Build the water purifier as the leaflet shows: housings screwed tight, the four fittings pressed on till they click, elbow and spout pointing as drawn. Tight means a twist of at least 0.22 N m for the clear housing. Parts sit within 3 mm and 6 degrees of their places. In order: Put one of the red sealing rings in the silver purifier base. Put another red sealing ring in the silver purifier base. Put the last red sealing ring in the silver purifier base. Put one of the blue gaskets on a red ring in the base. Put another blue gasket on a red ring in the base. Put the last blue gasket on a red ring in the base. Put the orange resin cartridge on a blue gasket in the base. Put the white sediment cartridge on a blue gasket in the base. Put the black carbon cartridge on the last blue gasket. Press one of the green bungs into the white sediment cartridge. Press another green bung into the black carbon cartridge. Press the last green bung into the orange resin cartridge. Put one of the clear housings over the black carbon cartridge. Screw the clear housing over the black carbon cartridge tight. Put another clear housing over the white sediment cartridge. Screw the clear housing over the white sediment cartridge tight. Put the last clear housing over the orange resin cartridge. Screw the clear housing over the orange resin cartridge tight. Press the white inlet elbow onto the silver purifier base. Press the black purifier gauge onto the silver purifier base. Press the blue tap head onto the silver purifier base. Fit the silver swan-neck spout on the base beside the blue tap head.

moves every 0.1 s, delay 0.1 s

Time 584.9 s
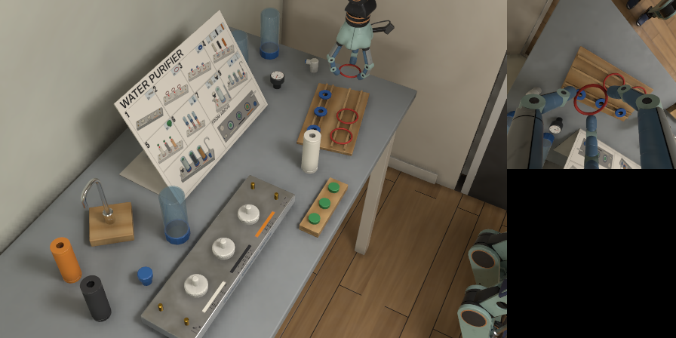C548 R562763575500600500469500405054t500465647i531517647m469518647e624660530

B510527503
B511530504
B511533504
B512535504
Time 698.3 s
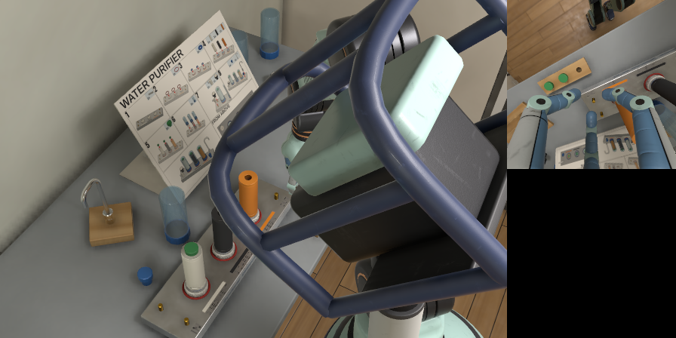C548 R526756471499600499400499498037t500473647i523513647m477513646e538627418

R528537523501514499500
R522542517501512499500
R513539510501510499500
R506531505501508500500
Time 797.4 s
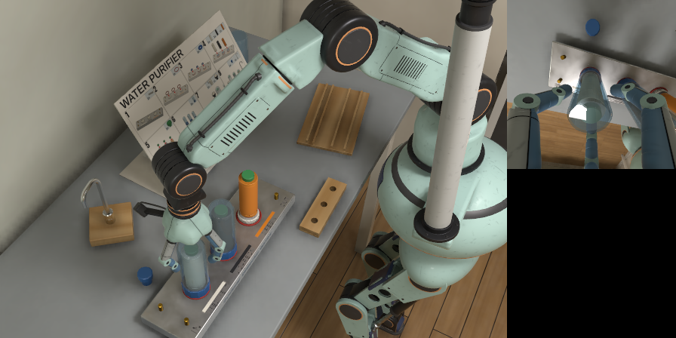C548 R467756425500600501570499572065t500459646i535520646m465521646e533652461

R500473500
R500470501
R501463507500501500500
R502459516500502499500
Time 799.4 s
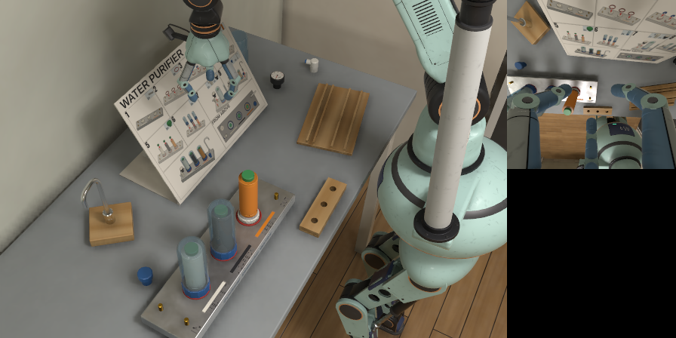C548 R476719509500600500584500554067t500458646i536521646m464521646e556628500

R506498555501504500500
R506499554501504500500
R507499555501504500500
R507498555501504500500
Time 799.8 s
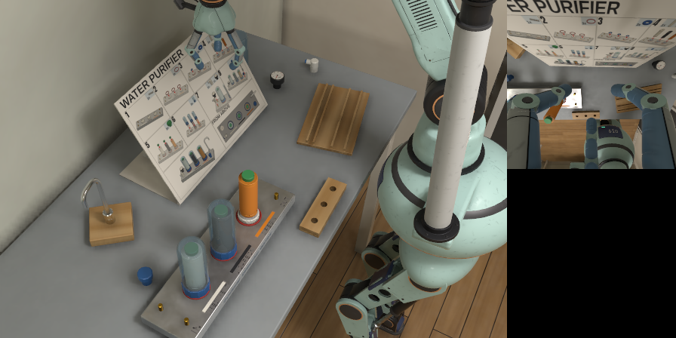C548 R478718533500600500587500549067t500458646i536521646m464521646e556629508

R506498555501505500500
R506499554501505500500
R506498555501504500500
R506498555500504500500
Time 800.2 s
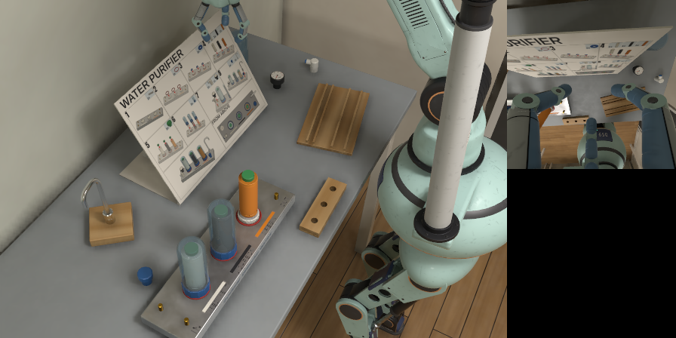C548 R481717557500600500591500542067t500458646i536521646m464521646e554633517

R507499555500504500500
R507499556501504500500
R506499555501504500500
R506501554501504500500
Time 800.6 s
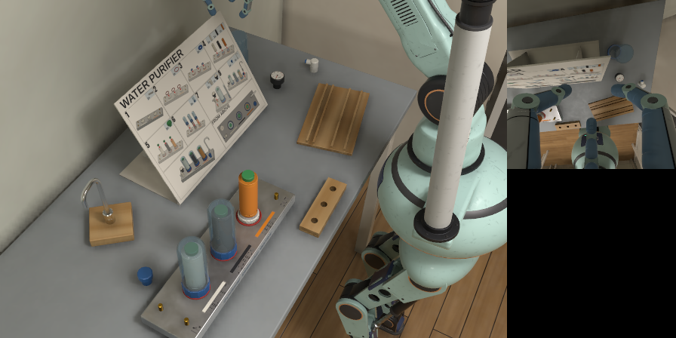C548 R484716581500600500593500537067t500458646i536521646m464521646e550640529

R506507549501503500500
R505515541501503500500
R503530527501503500500
R501544515501503500500
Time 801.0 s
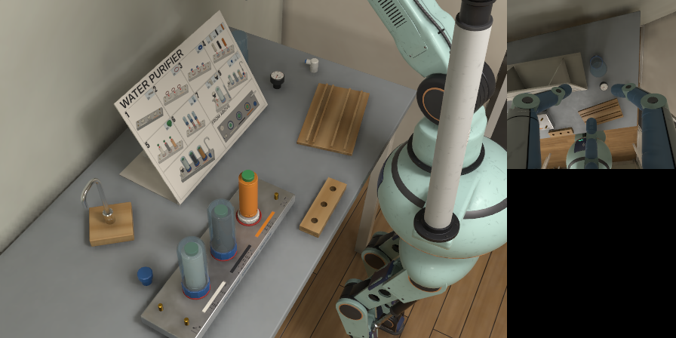C548 R486719603501600500595499532067t500458646i536521646m464521646e547652542

R500551506501503500500
R501552502500503500500
R501544500500503501500
R500533500
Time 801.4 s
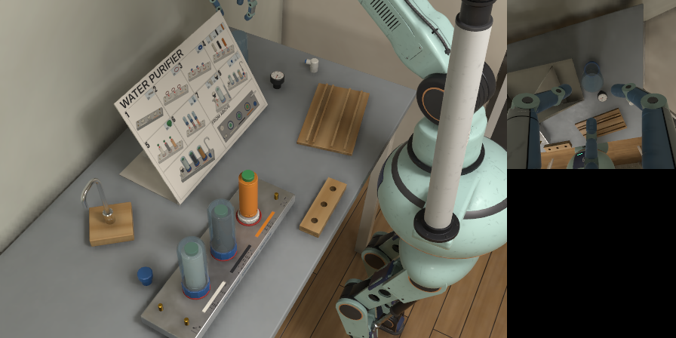C548 R487740607501600500596499528067t500458646i536521646m464521646e544659546

R500517500
R500505500
hold
hold
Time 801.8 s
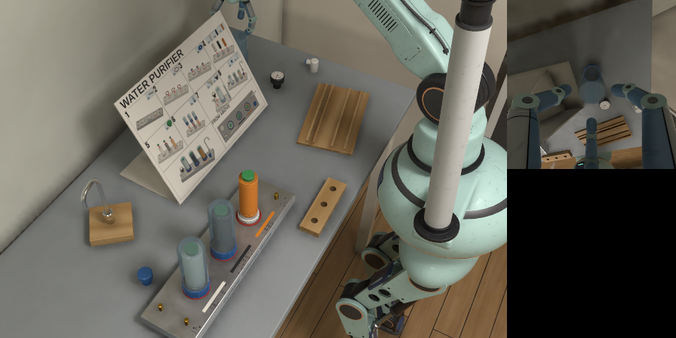C548 R487749607500600500597500526067t500458646i536521646m464521646e544661547

hold
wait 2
R501511500
R501523500500501500500
R501528500
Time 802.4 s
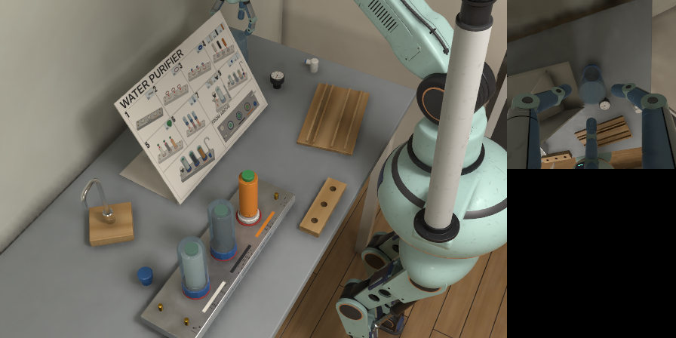C548 R487751607500600500597500526067t500458646i536521646m464521646e543662547

R501525500
R501521500
R501517500
R500510500
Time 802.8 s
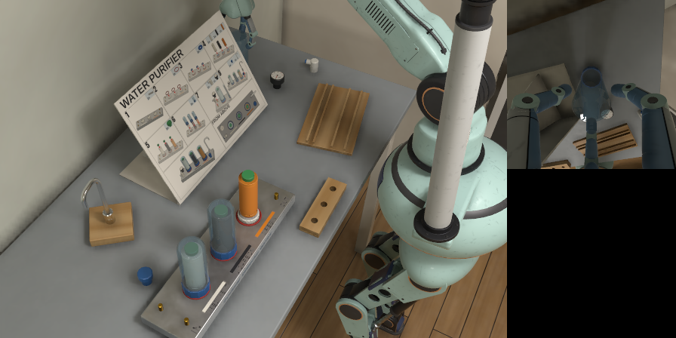C548 R487762607500600500597500525067t500458646i536521646m464521646e542666549

hold
hold
hold
Rt500511500i490495500m510494500
hold
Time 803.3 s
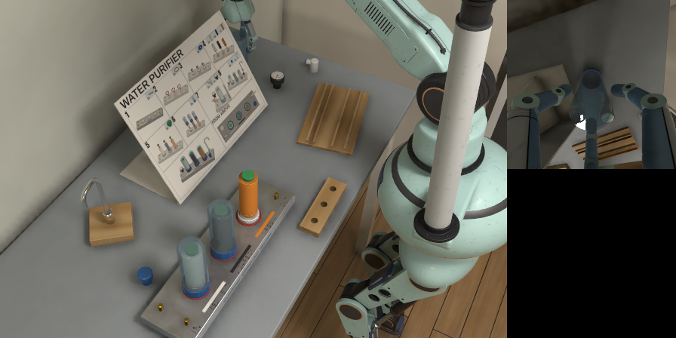C548 R487765607500600500597500525067t500458646i536521646m464521646e541667550

Rt500512500i490494500m510494500
Rt500501500i499499500m501499500
Rt500506498i493496498m509495497
Rt500512495i486491494m516490493
Rt500517494i481489492m521488491
Rt500516495m520488492
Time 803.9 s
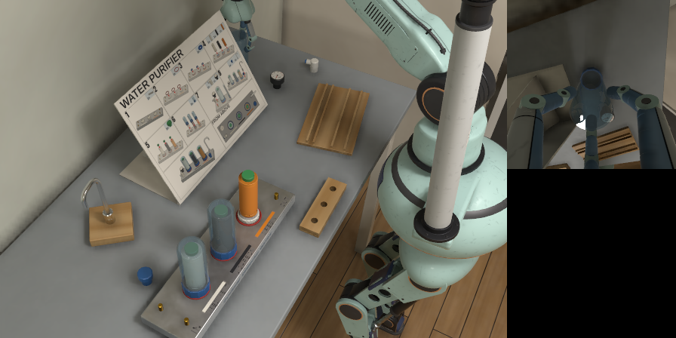C548 R487765607500600500597500525051t500466646i529517646m471517646e541667550

hold
Rm519488492
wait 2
R505485500500495500500
R512471500500489500500
R526467501500483500500
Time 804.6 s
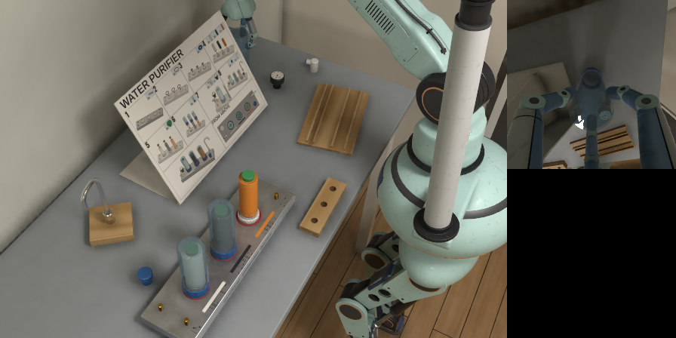C548 R489760607500600500595500531051t500467646i529517646m471517646e542665549

R538470499500478500500
R539472492500477500500
R533475481500476499500
R523477468500474499500
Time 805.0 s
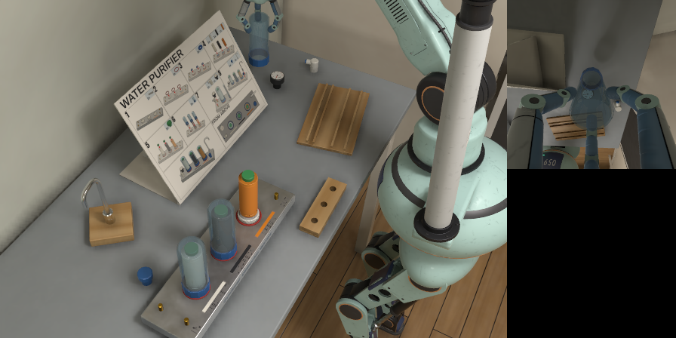C548 R504748605499600501581500559051t500467646i529517646m471517646e552650545

R514478457499472499500
R507478450499470499500m518487492
R502480447499468499500
R497481447499467499500
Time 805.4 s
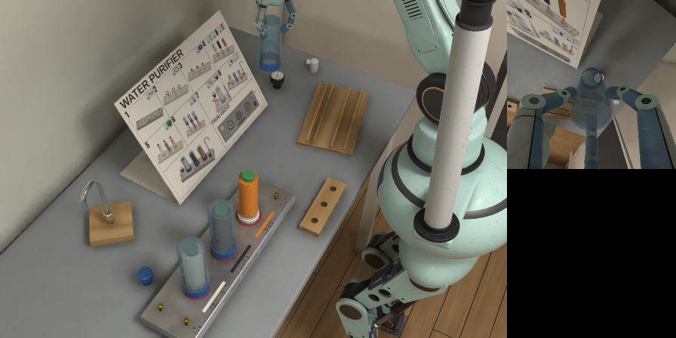C548 R509739586500600501548499588051t500467646i529517646m471517646e560636532

R495482447499466500500
R495483447499466500500
R495483446499466499500
R494482446499465499500
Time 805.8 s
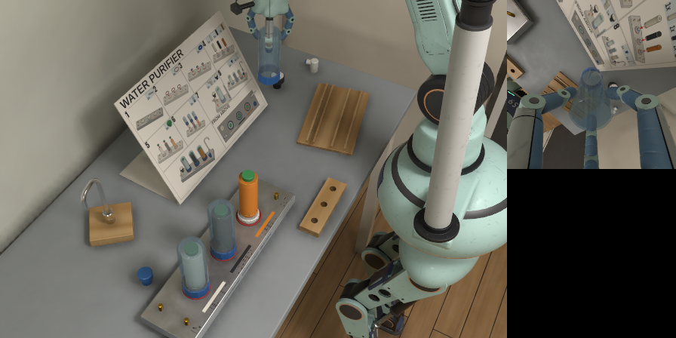C548 R508731563500600501499499600051t500467646i528517646m470517646e566627517

R494483446499466500500
R493483446499466500500
R493483446499465500500
R493484446499465500500
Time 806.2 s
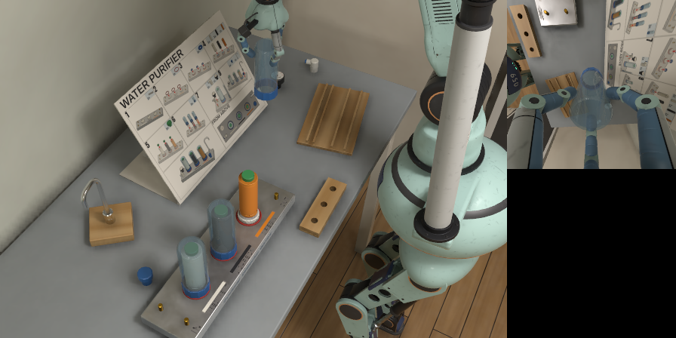C548 R506724539500600501449499586051t500467646i528517646m470517646e573621506

R493485446499466500500
R493485446499467499500
R492485445499467499500
R491486445499468500500
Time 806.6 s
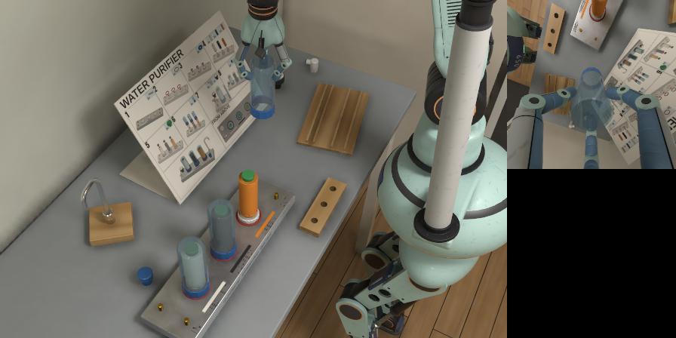C548 R503717516500600502413500550051t500466646i528517646m470517646e579619499

R490488445498470500500
R489489445498471500500
R488491445499471500500
R488495445499473500500
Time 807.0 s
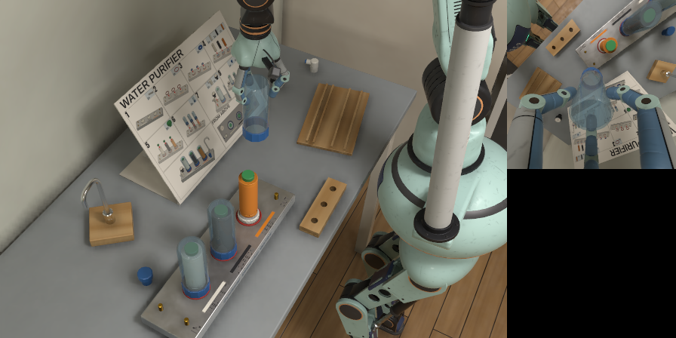C548 R499712493500600501400500507051t500466646i528517646m470517646e580618496

R488501448499476499500
R491509460499480500500
R494516474499486500500
R497512488499493500500
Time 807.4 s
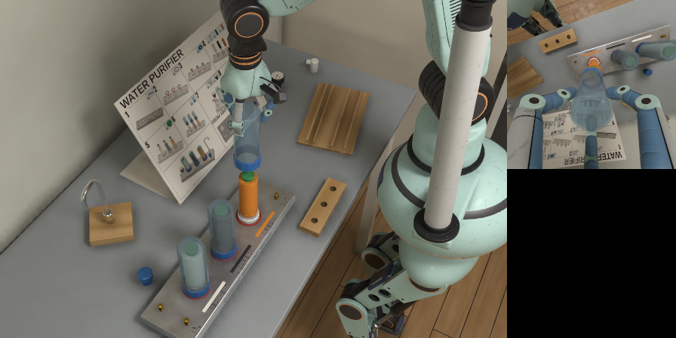C548 R495714473500600501404501473051t500466646i528517646m470517646e573620492

hold
hold
hold
hold
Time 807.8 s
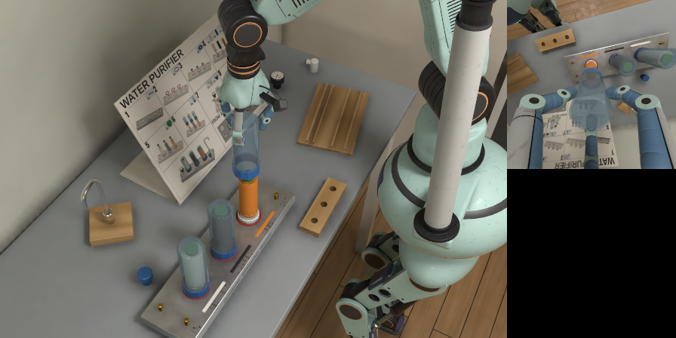C548 R494716472500600500405501470051t500466646i528517646m470517646e571621491

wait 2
R502503500
R503506500
R503508500
R501511500
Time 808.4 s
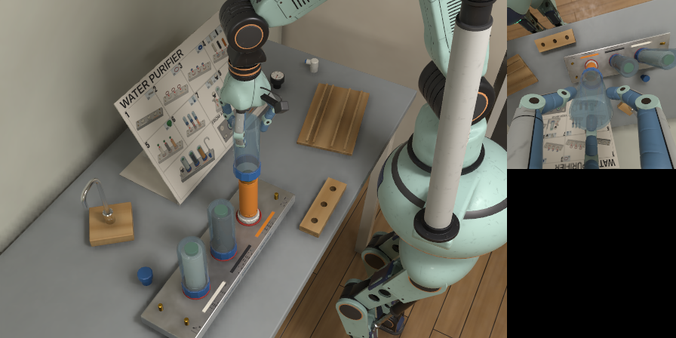C548 R495718472500600500405500470051t500466646i528517646m470517646e571621491

R500518500
R500524500
R500526500
R500527500
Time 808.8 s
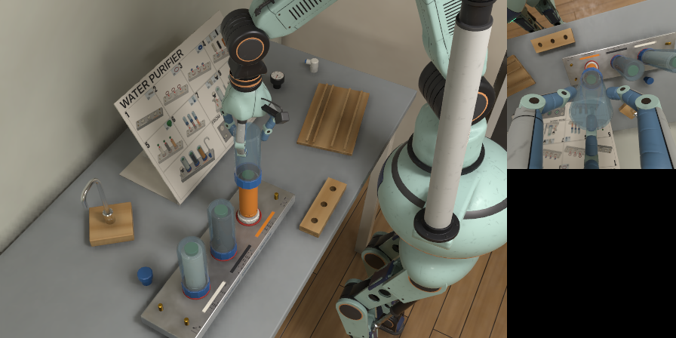C548 R495725472501600500405501470051t500466646i528517646m470517646e568622490

R500527500
R500527500
R500527500
R501527500
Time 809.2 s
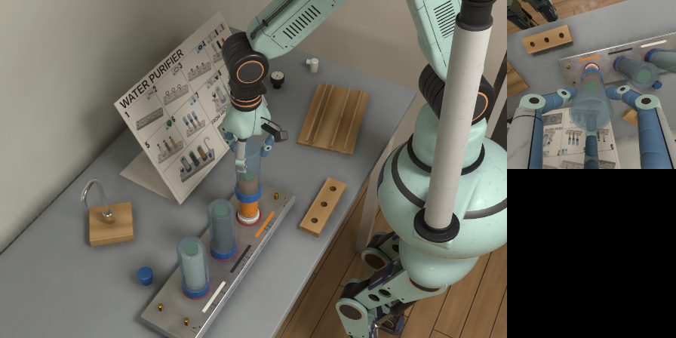C548 R495737471501600500405501470051t500466646i528517646m470517646e562624489

R500526500
R500525500
R500515500
hold
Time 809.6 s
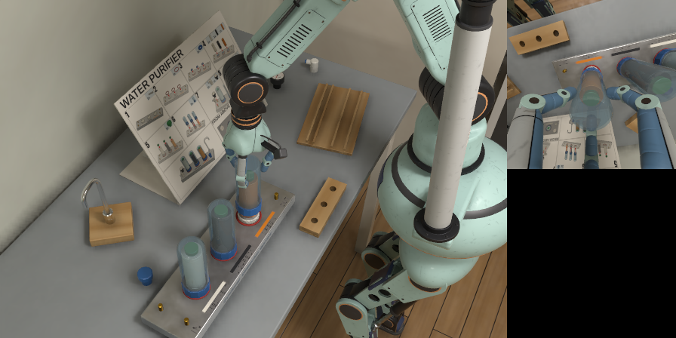C548 R495749472501600500405501470051t500466646i528517646m470517646e555628487

hold
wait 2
R500500500
hold
hold
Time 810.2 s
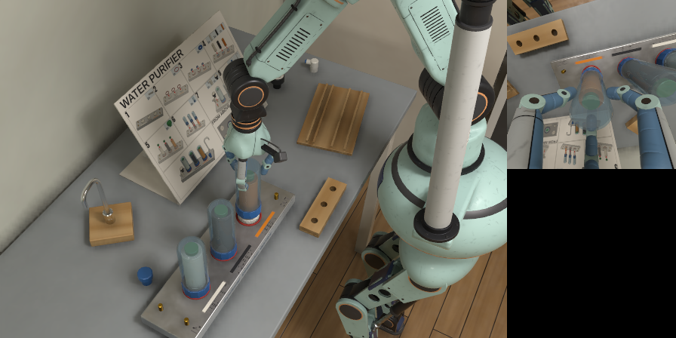C548 R495750472500600500405500470051t500466646i528517646m470517646e555628487

R500502501500499501500
R500505501
R500504500
R500503500
R500503500
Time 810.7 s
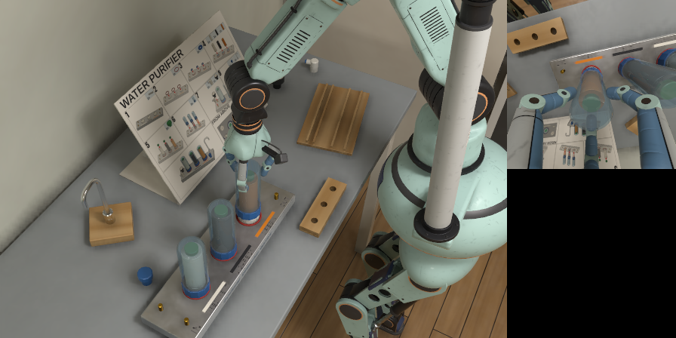C548 R495752472500600500405500469051t500466646i528517646m470517646e554628487

R500505500
R500505500
R500505500
hold
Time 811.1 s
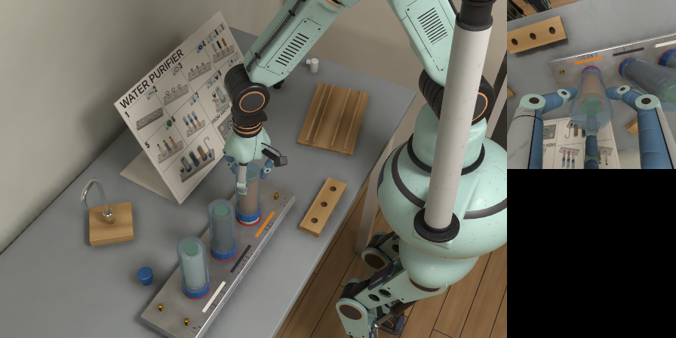C548 R495754472500600500405500469051t500466646i528517646m470517646e553629487

Rm517486493
hold
hold
R500502501499520500500
R500502501499541500500
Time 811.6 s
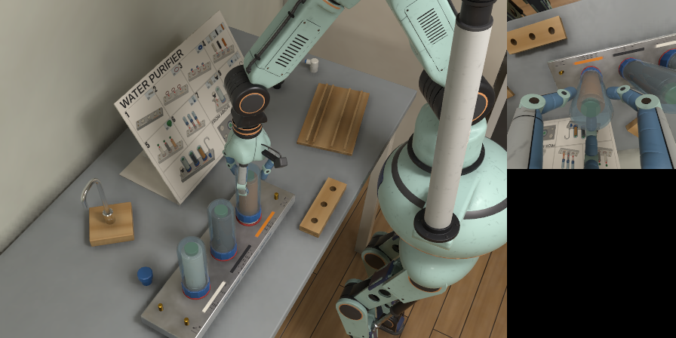C548 R495754471500600500405500469051t500466646i529517646m471517646e553629487

R500501501500548500500
R500502501500548500500
R500502501500549500500
R501501501500549500500
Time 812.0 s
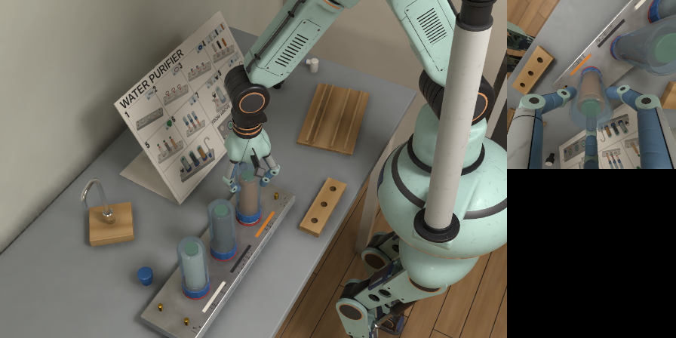C548 R495754471499600500406499533051t500466646i529516646m471517646e553629487

R501501501500548500500
R500502501500548500500
R500502501500549500500
R501501501500549500500
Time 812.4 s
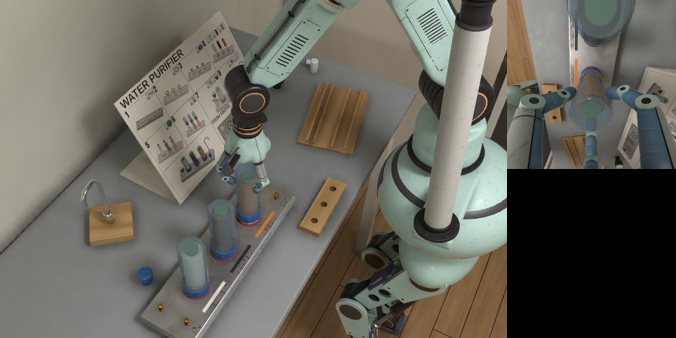C548 R495754472499600500451500587051t500466646i529516646m471517646e553629487

R501501501500548500500
R501501500500549500500
R500501500500549499500
R500501500500548499500
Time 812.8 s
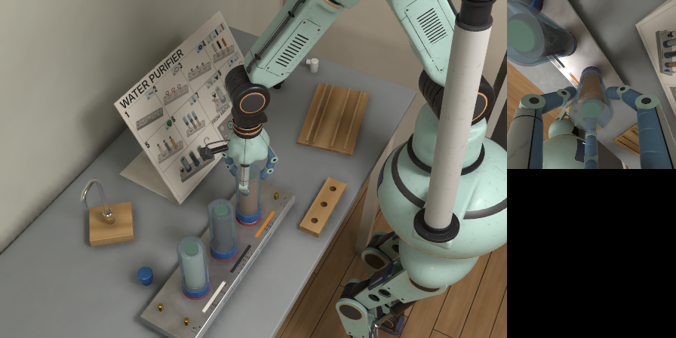C548 R495754472499600500522500597051t500466646i529516646m470516646e553629487

R501501500500548500500
R501501500500545500500
R500501500500528500500
R500501500500510500500
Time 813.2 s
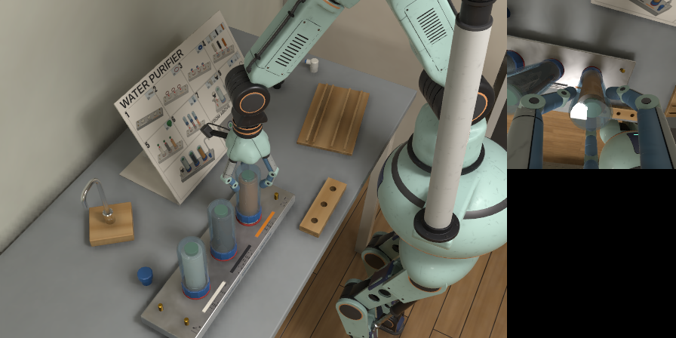C548 R495754472499600500581501559051t500466646i528516646m470516646e553629487

hold
hold
Rt500512496i487492496m514490495
R500501500500498500500t500504499i496497499m505497499
R500501500500497500500t500499500i501500500m499500500
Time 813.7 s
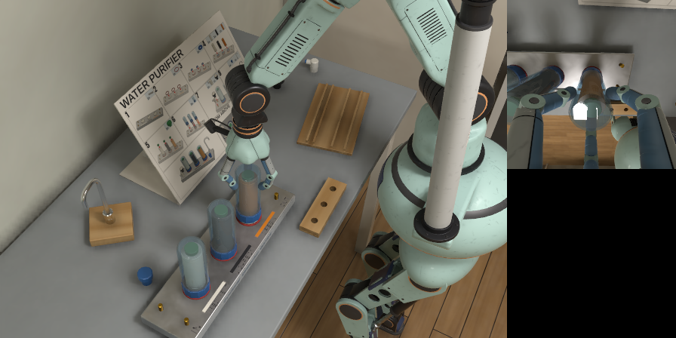C548 R495754472499600500586501551051t500466646i528516646m470516646e553629487

R500501500500493500500t500497500i503502500m497502500
R500501500500475500500t500495500i504502500m496503500
R500501500501457500500t500495500i505503500m496503500
R500500500501449500500
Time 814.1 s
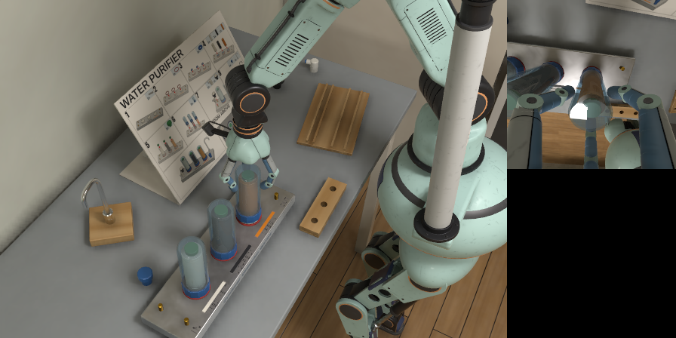C548 R495755472499600499575501566058t500462647i531518646m467518647e553629487

R500500500500447500500t500499500m499501500
R500500500500447500500i501501501
R500500500500447500500
R500500500500447500500
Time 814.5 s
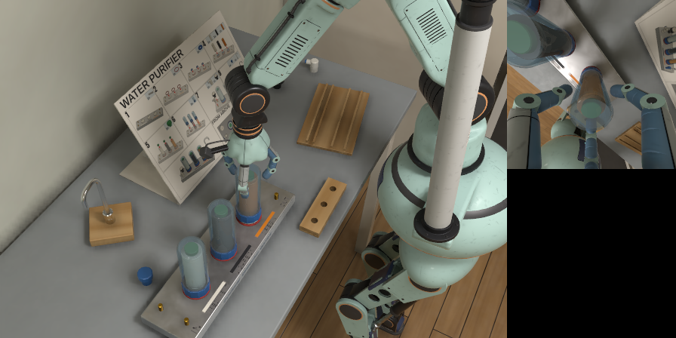C548 R495755472500600500506500600065t500459647i535520646m465520646e552629487

R500500500500448500500
R500500500500447500500
R500500500500447500500
R500500500500447500500
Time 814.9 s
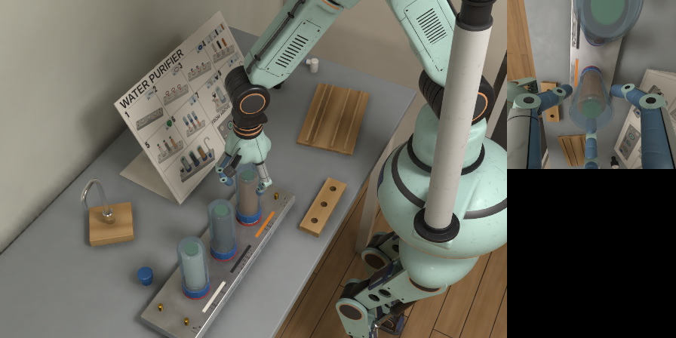C548 R495755472500600500432500574065t500459647i535521647m465520646e552629487

R500500500500447500500
R499500500500447500500
R499500500500448500500
R500500500500447500500
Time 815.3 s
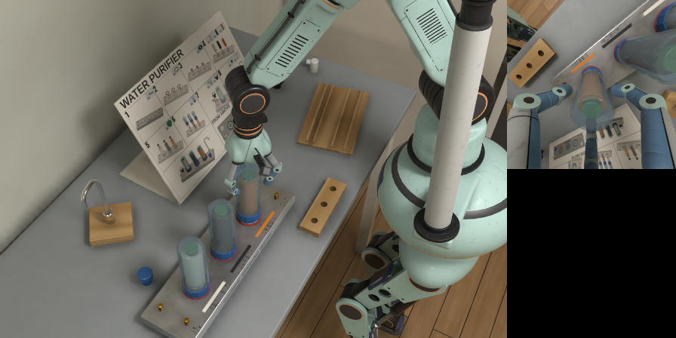C548 R495755472500600500400500502065t500459647i535521647m465520646e552629487

R501500500500447500500
R500500500500447500500
R500500500500447500500
R500501500500447500500
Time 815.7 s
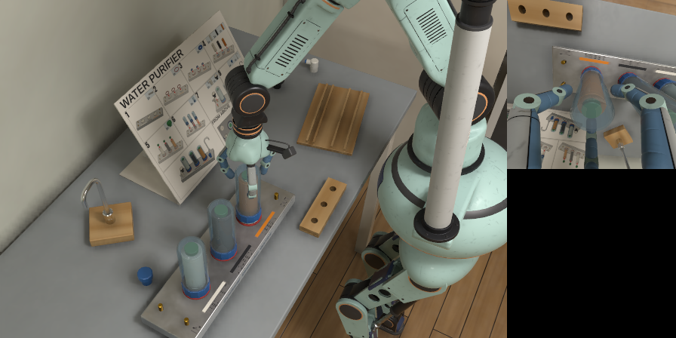C548 R495755472500600500429500430065t500459647i535521647m465520646e552629487

R500500500500448501500
R500500500500448501500
R500500500500447500500
R500500500500447500500
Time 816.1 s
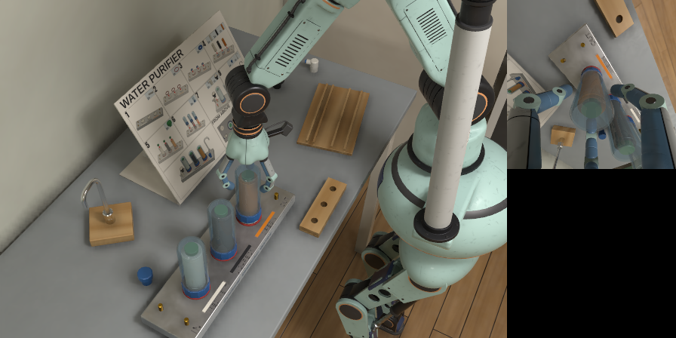C548 R495755472499600500501500400065t500459647i535521647m465520646e553629487

R500500500500447500500
R500500500500448501500
R500500500500448501500
R500500500501447500500
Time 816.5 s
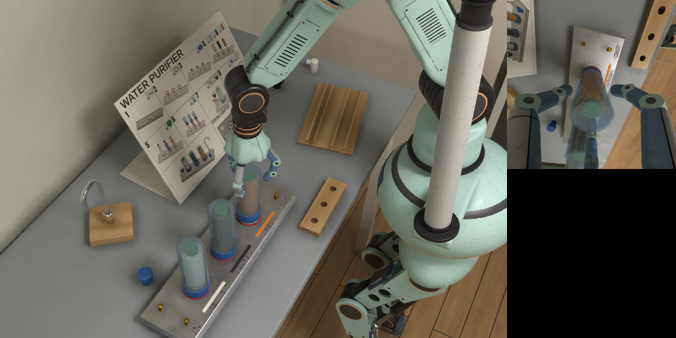C548 R495755472500600499573500432065t500459647i535521647m465520646e552629487

R500500500501451500500
R500500500500470500500
R500500500500489500500
hold
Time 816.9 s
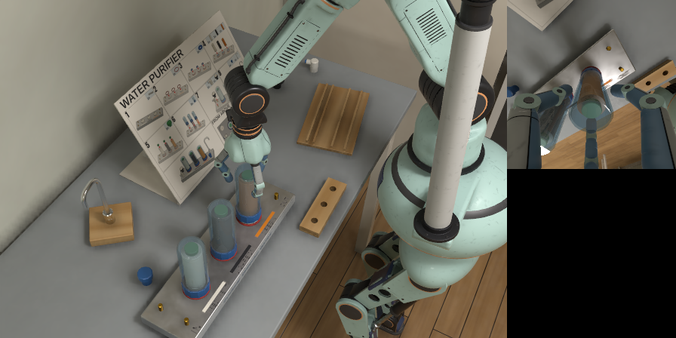C548 R495755472500600500600500491065t500459647i535521647m465520646e552629487

hold
Rt500506500i495496500m505497500
Rt500512500i489493500m510494500
Rt500512500m510494500
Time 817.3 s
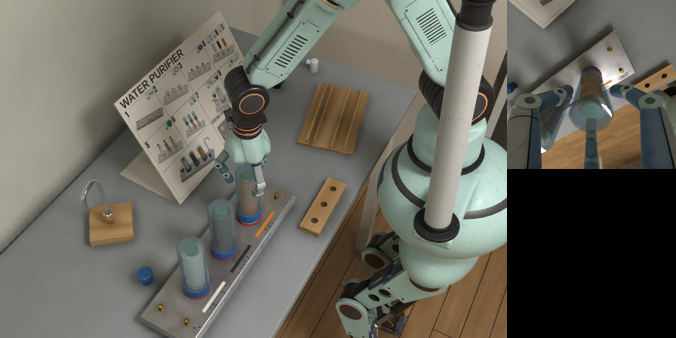C548 R495755472500600500600500492059t500463647i533519647m467519647e552629487

Rt500502500i489494500m501500500
Rt500504498i495497498m506497498
Rt500509497i490494495m511494496
R500501500499504500500t500513496i486492493m516491494
R500500500499523500500
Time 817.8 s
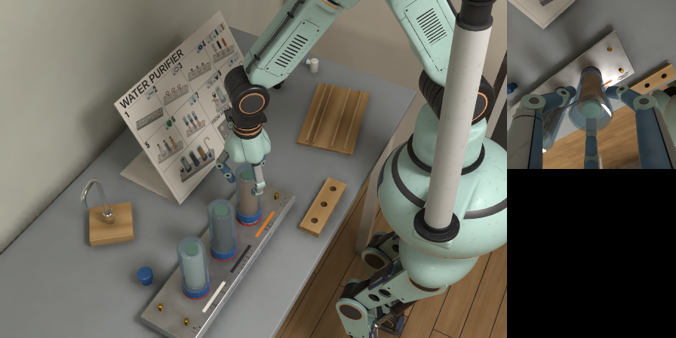C548 R495755472500600500600500492052t500465647i529517647m469517647e552629487

R500500500500542500500m514491495
R500500500500551500500
R500500500500553500500
R500500500500553500500
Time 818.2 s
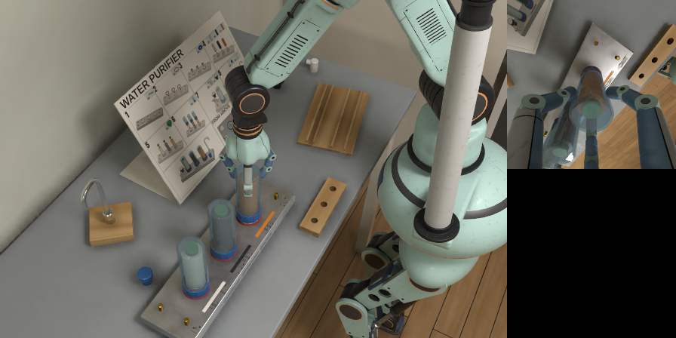C548 R495755472499600500582500443051t500466647i529517647m470517646e552629487

R500500500500553499500
R500500500500553499500
R500500500500554500500
R500500500500554500500
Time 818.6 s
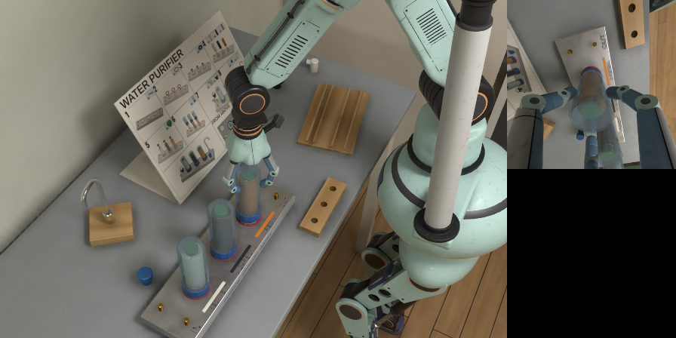C548 R495755472500600500516500401051t500466647i529517647m470517646e552629487

R499500500499553500500
R499500501499553500500
R500500501500554499500
R500500500500554499500
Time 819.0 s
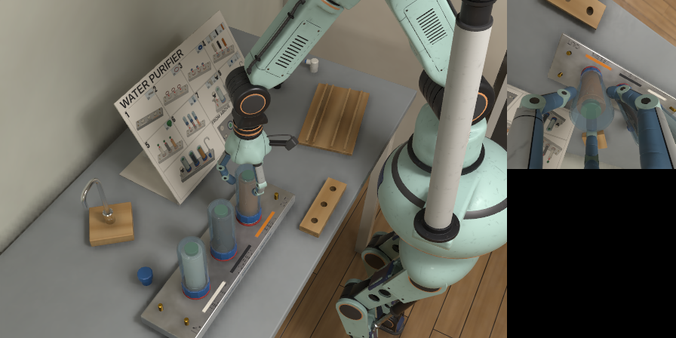C548 R495755472499600500439499421051t500467647i530517647m471518646e552629487

R500500500500553500500
R500500501500552500500m512490496
R500500501499553500500
R500500501499553500500
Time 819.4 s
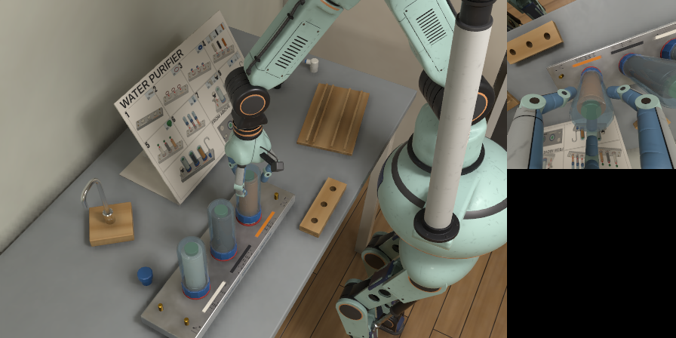C548 R495755471500600500401500490051t500467647i530517647m471518646e552630487

R500500501500554500500
R500500501500553500500
R500500501500553500500
R500500501500554500500
